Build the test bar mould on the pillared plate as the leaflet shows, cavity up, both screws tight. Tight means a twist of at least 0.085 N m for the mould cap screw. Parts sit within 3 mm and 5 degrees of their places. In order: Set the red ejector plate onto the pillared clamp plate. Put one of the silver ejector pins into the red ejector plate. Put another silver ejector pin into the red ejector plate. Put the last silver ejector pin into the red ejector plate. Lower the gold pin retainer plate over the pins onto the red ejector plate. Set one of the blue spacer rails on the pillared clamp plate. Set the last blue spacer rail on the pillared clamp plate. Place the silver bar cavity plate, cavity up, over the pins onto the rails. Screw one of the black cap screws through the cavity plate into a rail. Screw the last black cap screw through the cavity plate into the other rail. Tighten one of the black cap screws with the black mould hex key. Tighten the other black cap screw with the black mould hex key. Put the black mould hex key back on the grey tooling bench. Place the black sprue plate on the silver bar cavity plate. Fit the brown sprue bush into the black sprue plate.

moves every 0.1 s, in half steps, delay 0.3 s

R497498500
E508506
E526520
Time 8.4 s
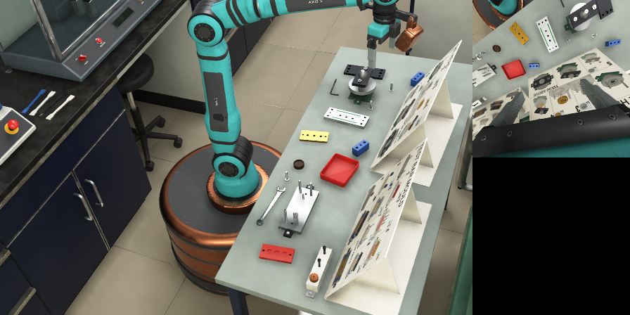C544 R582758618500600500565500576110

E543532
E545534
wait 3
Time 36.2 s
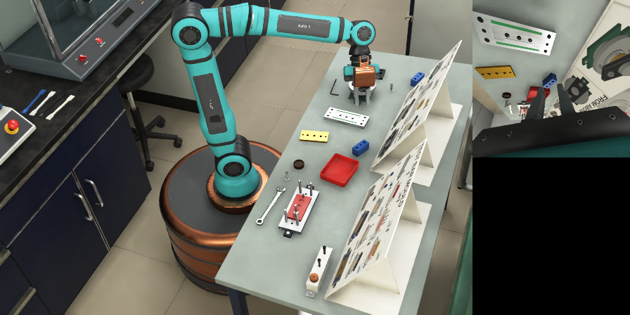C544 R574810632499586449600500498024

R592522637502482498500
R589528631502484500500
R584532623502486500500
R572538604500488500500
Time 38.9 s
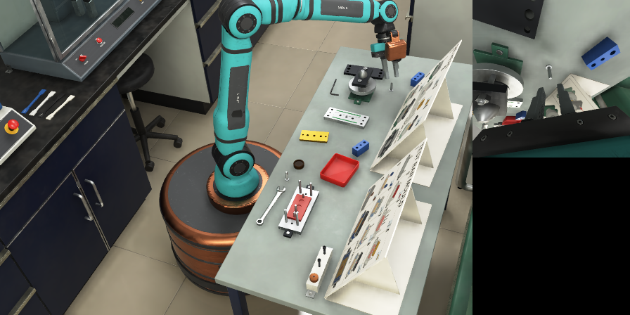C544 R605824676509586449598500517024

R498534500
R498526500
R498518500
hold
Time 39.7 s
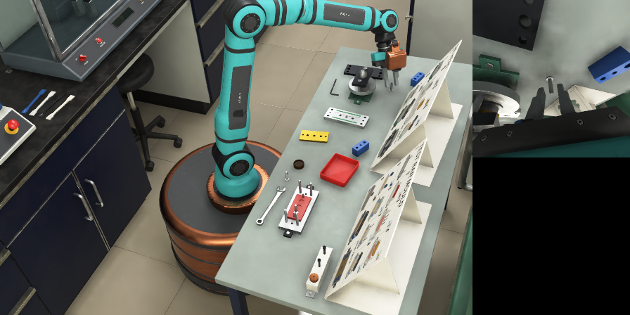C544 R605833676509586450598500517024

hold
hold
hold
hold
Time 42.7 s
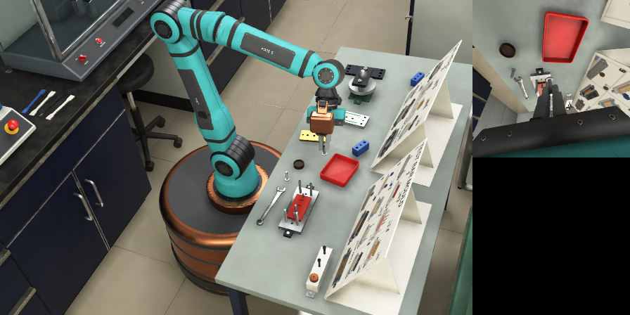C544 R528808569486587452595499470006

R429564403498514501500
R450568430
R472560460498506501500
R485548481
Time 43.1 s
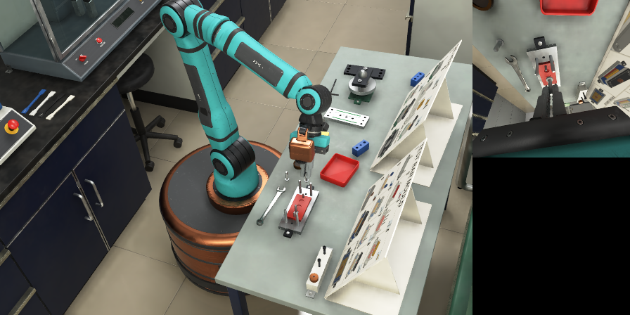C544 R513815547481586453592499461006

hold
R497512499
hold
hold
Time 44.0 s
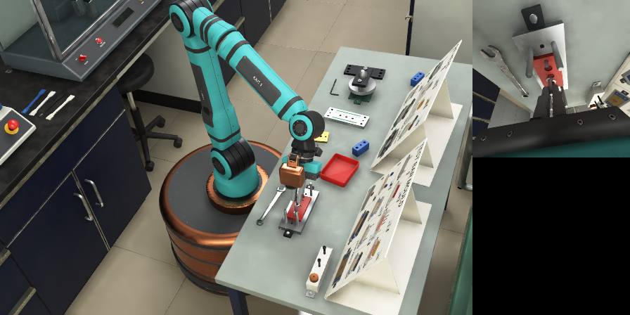C544 R508826540479586453591500458006

hold
hold
R501498502
hold
hold
R499498503
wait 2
R503498501501498502500
R504498498
R504502498
R502504499
R501508502
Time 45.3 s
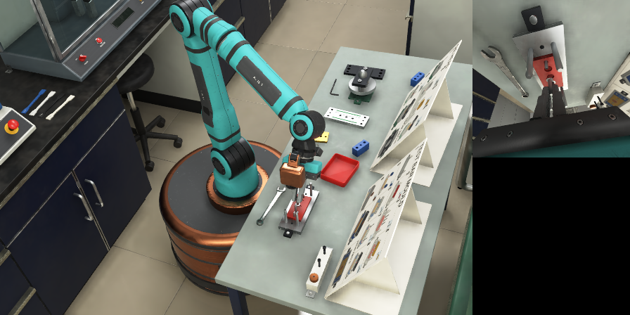C544 R508826540479586453591500458006

R499508503
R499508503
R498508501
hold
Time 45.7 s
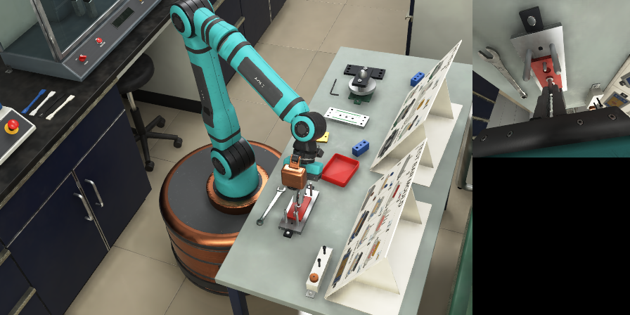C544 R508827540478586454591501459006

hold
hold
R500500500502500499512
hold
hold
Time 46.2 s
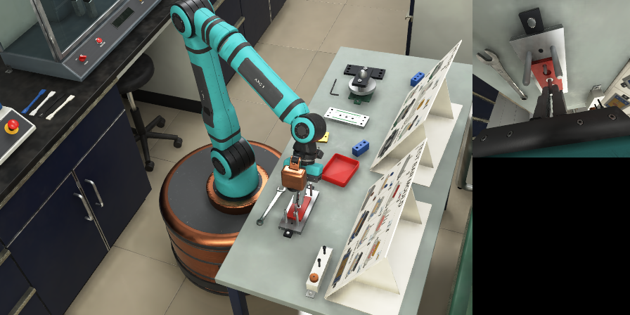C544 R508828540478586453591500459006

R499498503
hold
hold
hold
R498484501
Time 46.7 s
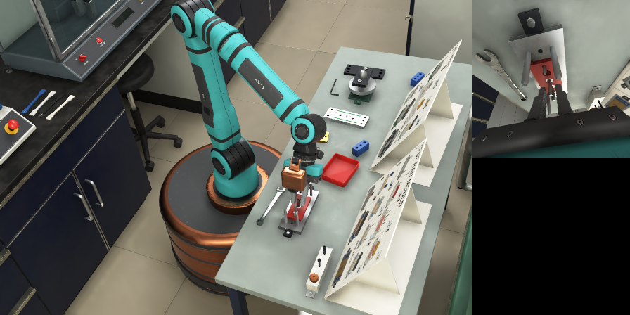C544 R509829540479586454591501459018

R497468503500500500506
R495448518500496500500
R491440539500490500500
R484442577502480499500
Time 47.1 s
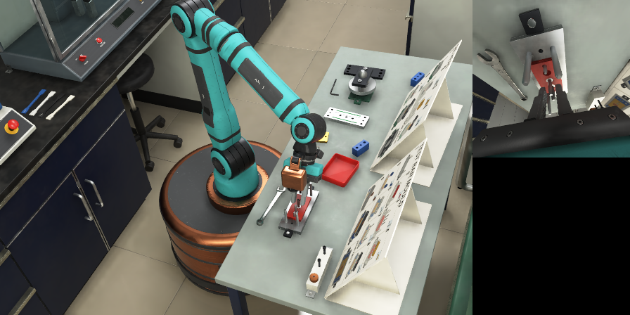C544 R508827540479586454591500459024

R479454612504470498500
R474476633504464499500
R472496637504464499500
R476518619504468499500
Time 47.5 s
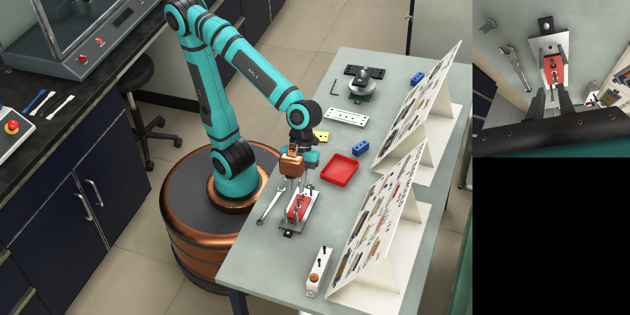C544 R507818550483587453594501467024

R481532595504474499500
R487536561504484499500
R493532533
R498520514502496500500
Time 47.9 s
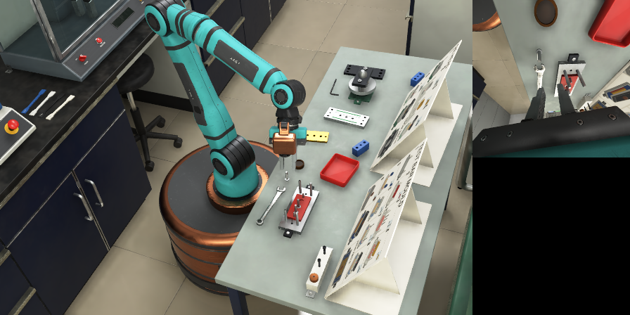C544 R503819570492587452599501486024

R499510506
hold
hold
hold
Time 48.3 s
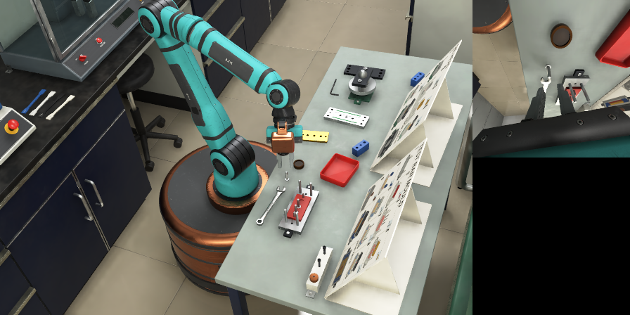C544 R502823574494588453599501490024

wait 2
R500508500
R500516500
R500528500502500498500
R500534500
R500538502
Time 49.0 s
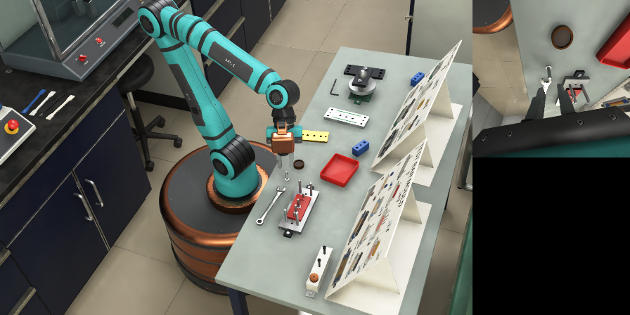C544 R502824575494588453599501490024

R500536502
R500528502
R500518500
hold
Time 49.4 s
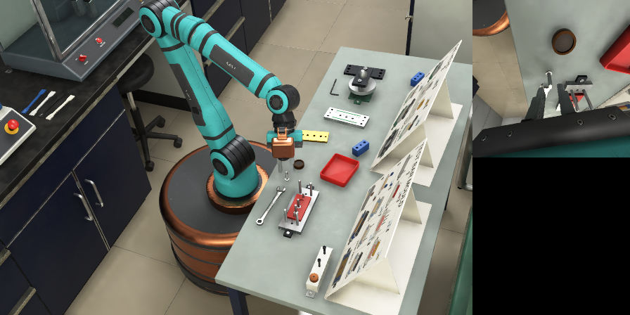C544 R502830575495588454599500490024

hold
hold
R498500502500502500475
hold
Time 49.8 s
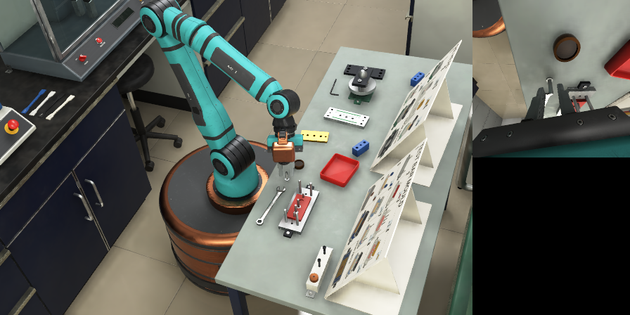C544 R502833574495588454599500490024

hold
R500498500
hold
hold
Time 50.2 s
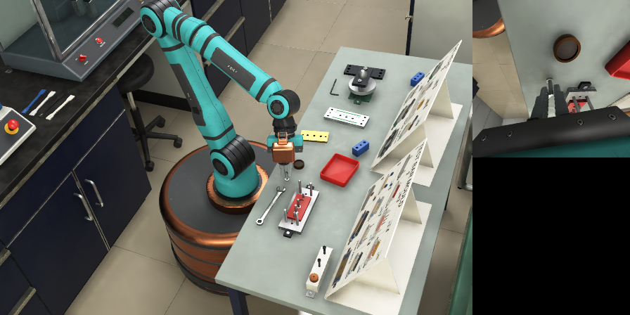C544 R502833575495588454599500489007

hold
hold
R498486500
R500470500
R501444492500502500500
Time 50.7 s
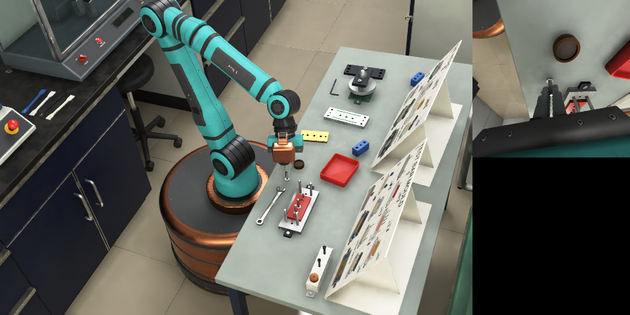C544 R502833575495588454599500489006

R505422477500506500500
R516408448500516500500
R525408422500524500500
R532430398500532500500
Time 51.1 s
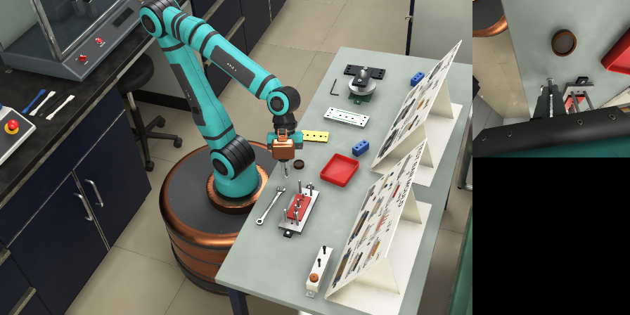C544 R502826573495589454599500488006

R536456388498536500500
R532496392498534500500
R528530409499528502500
R518554437498520501500
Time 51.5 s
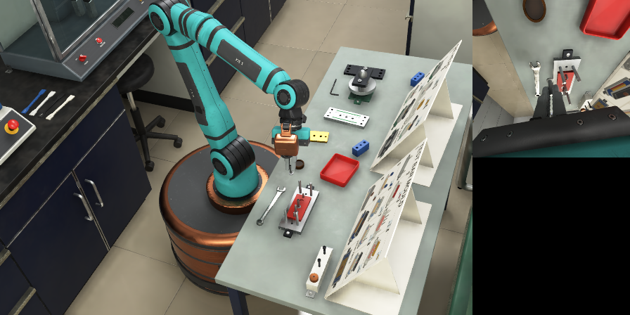C544 R507814559488589456596499472006

R511564461
R504554483
R500540496500502500500
R500520500
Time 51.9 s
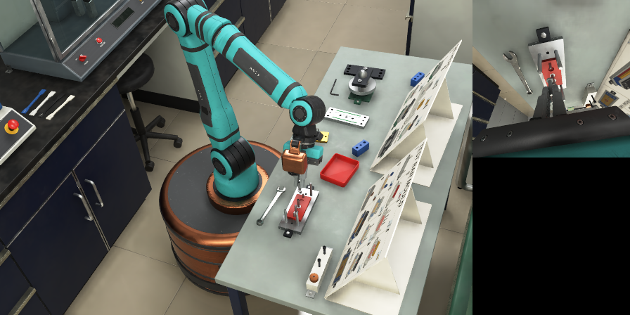C544 R511821546481588457591500460006

hold
hold
hold
hold
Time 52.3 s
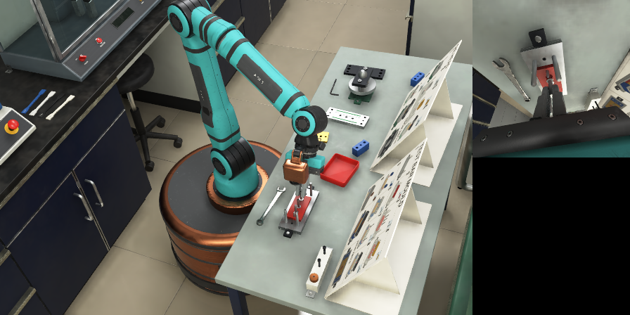C544 R511826545481588457591500459006

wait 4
R498502501
R496506502
R496510502
R499512503
R499510503
R501508502
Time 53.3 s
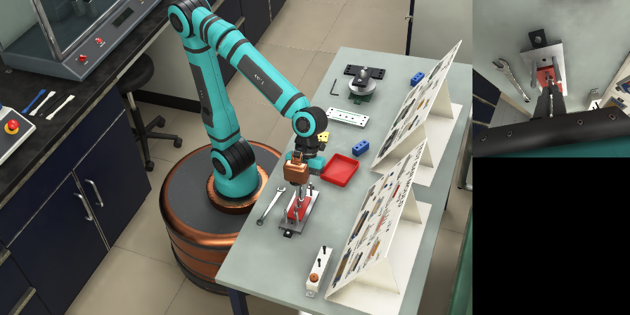C544 R511827545481588457591500459006

hold
hold
hold
R498500501500502500512
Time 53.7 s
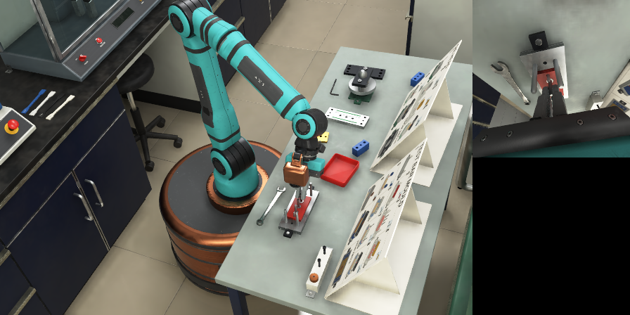C544 R511829545480588457591500459006

hold
R498500501
R498498501499500498500
hold
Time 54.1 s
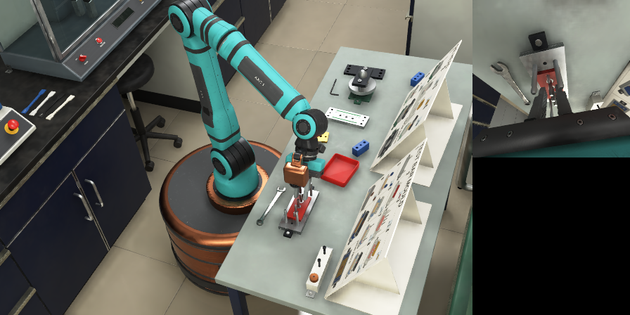C544 R511829545480588458591500458018

hold
hold
R501484502
R500466504500498500500
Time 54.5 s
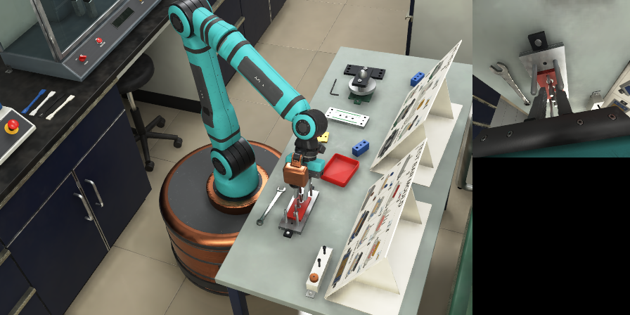C544 R511829545481588457591500458018

R502444514500490500500
R506434532500480500540
R513434560500460500540
R521444584500444500537
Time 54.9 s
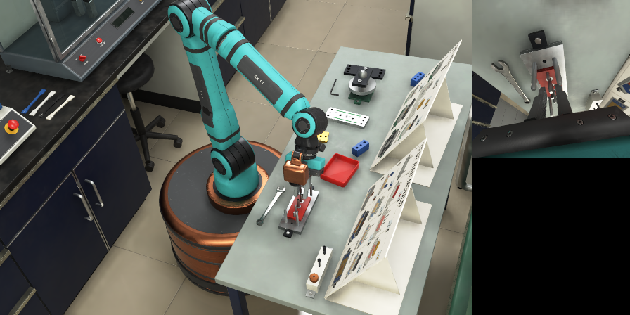C544 R511825546481588457591500459018

R527460603500432500500
R528474612500426500500
R530486619500422500500
R531494621500422498500
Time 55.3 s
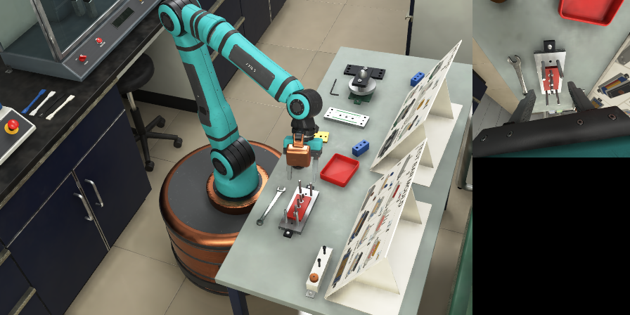C544 R514815557493588454599500485063

R530500622502420498500
R531506621502422498500
R530510624502420499500
R530514624501422498500
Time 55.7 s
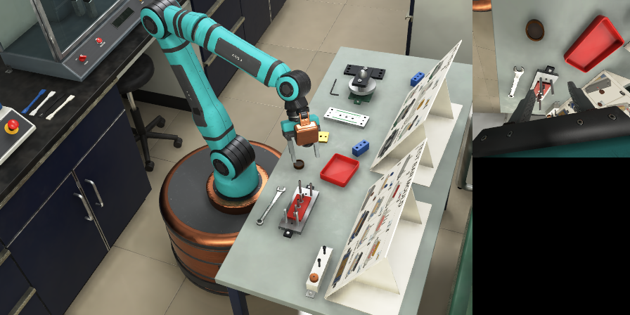C544 R519814577513588455596501529063

R529518624501422498500
R528524624503422500500
R527528622503424500500
R526534616503428500500
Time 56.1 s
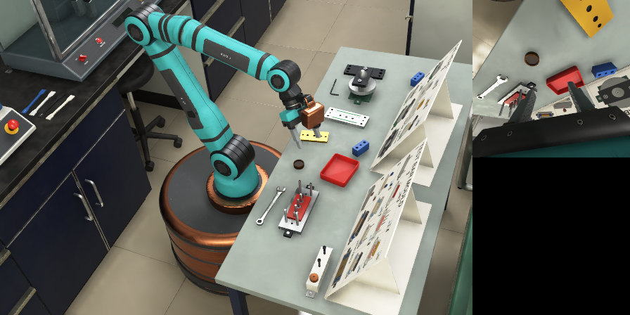C544 R524816597531588465574501567063

R520538601502438499500
R517540582502450499500
R512536556502464499500
R506530534502478499500
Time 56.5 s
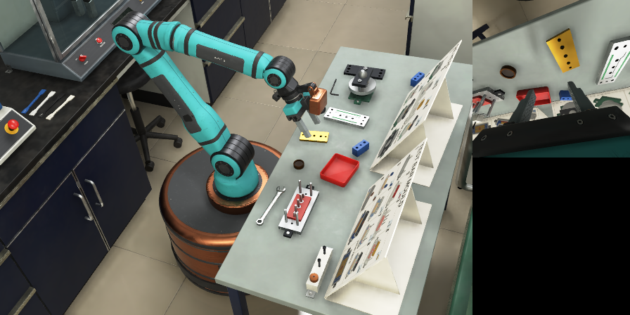C544 R528821616542588480541501591063

R503520516
R502510508
hold
hold
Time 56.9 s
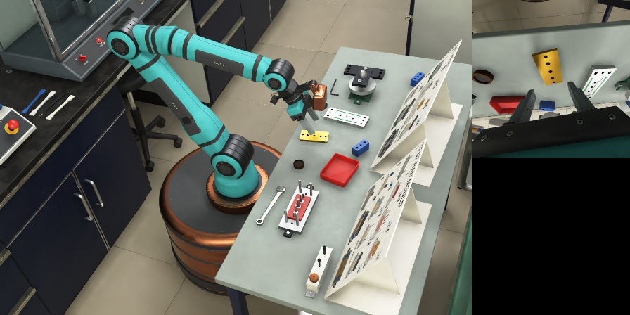C544 R530826623545588487526500597063

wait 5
R502500499
hold
hold
hold
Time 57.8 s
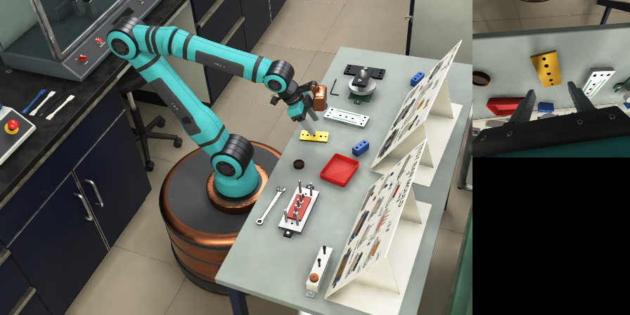C544 R530827623545588488526500597063

hold
R500508500
R500518500
R500532500501500502500
R502540499
R502542499
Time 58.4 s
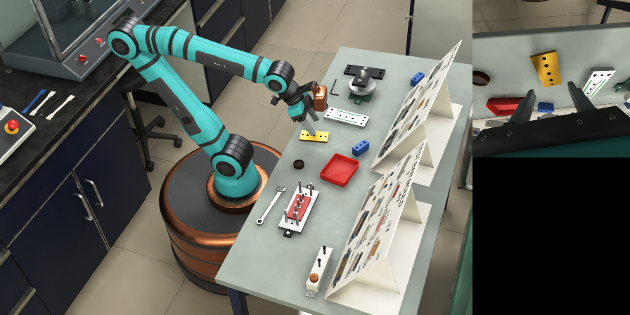C544 R530828623545588488526500597063

R500540500
R498530501
R500520500
hold
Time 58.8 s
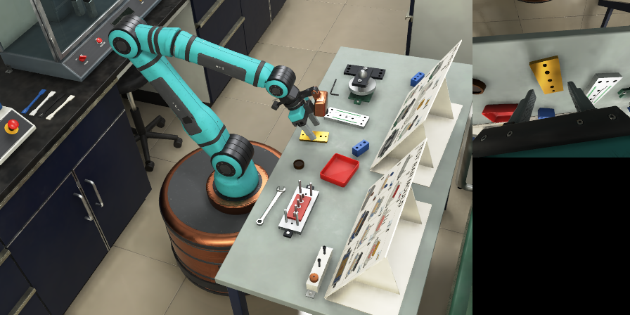C544 R530834623545589488526500597063

hold
hold
R501500502500500500470
hold
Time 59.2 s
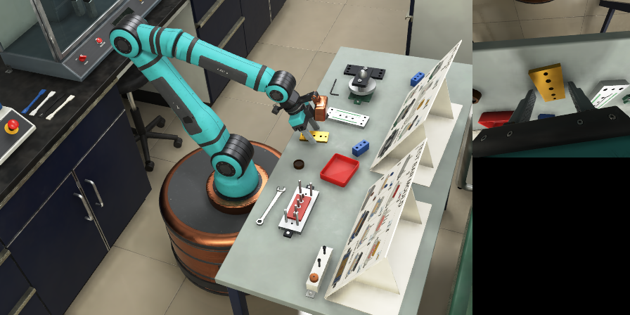C544 R530837623545589488526500597063

hold
R500498500
hold
hold
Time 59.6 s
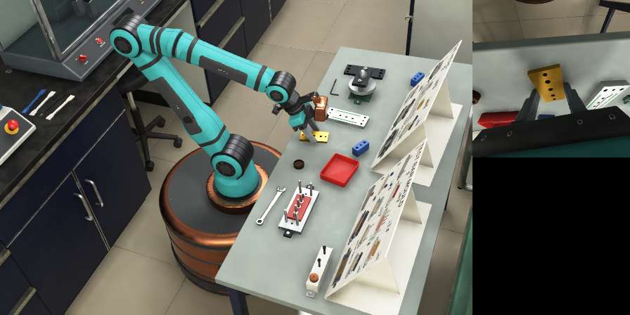C544 R530838623545589488526500597048

R500486500
R499470496500502500500
R495446481500512500500
R489428459500524500500
R485420432500542500500
R479424410500554500500
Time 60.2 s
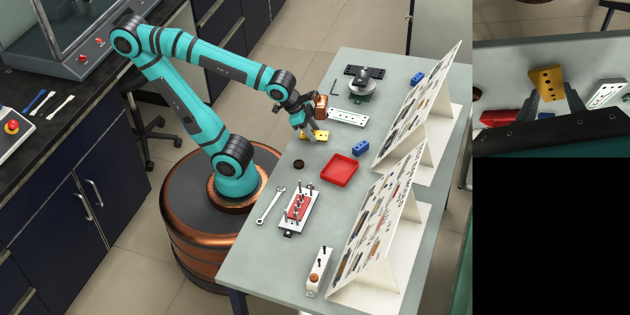C544 R530834622544589488527500596048

R476434394498562501500
R474442386497566499500
R471452382498568501500
R471458382498570501500
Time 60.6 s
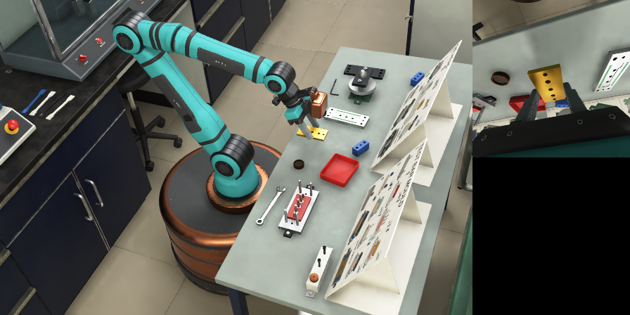C544 R527822609540589477551499586048

R470464382499572501500
R470470382497572500500
R469476382497572500500
R468480383497570501500
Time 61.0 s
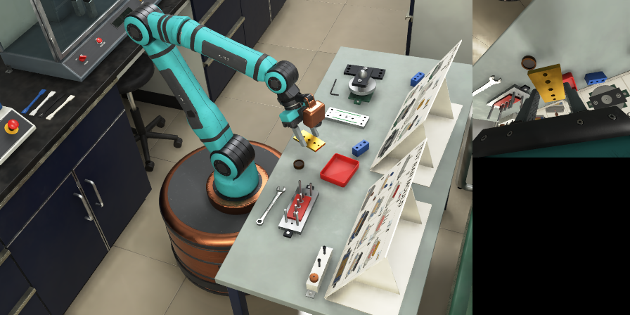C544 R522815590528589464580499560048

R467486383499572502500
R467488384497572501500
R466496385498572501500
R467502386498570502500
